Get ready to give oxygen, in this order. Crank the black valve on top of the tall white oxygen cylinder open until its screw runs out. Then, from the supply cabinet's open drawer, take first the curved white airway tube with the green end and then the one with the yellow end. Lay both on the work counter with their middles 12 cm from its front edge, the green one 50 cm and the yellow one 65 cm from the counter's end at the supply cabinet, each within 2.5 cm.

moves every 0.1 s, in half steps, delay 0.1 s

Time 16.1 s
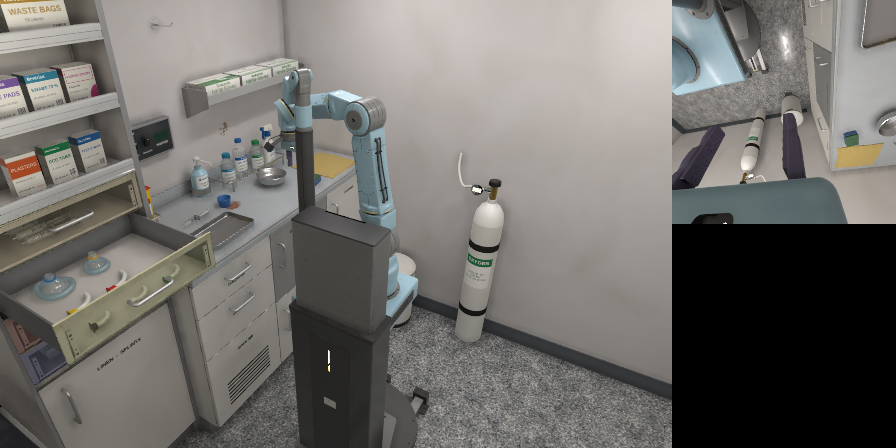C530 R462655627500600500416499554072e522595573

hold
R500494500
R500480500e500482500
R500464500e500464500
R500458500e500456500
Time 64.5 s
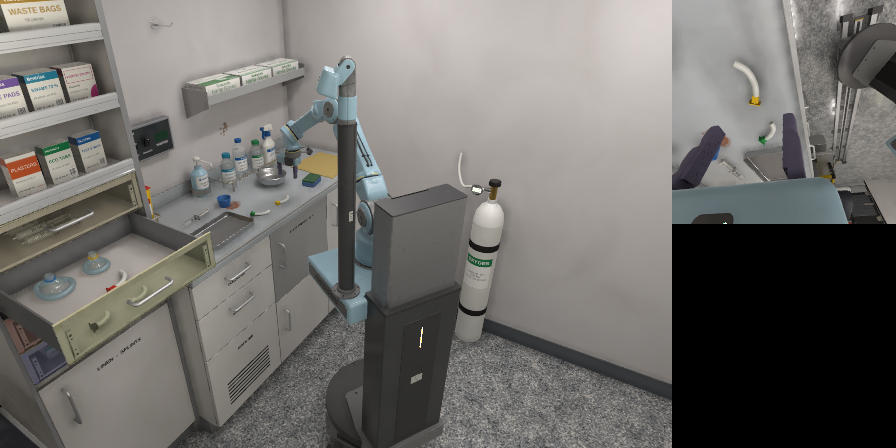C530 R456703710500600500584500446072e504614657

hold
hold
hold
hold
hold
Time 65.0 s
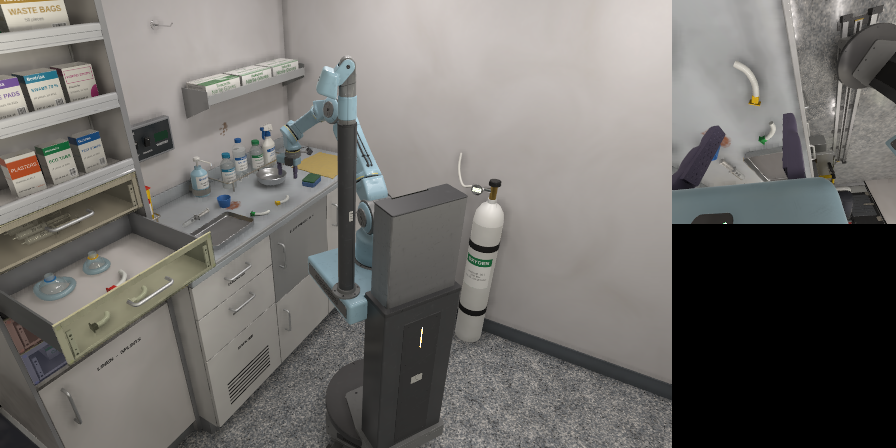C530 R456703710500600500584500446072e504615657

done
